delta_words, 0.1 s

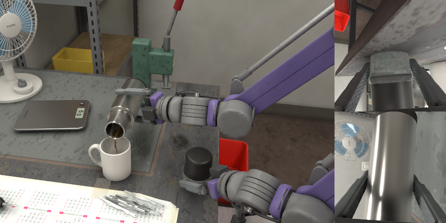R -111 523 808, -82 27 51, 25 96 -10, 74. L 97 627 623, -41 57 71, -87 0 -50, 74. Camera 1398, 2 56 83, 100 -3 0

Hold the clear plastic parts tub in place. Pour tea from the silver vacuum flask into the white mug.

R right 1 up 1 tipaway 0 close 10 L right 0 close 5
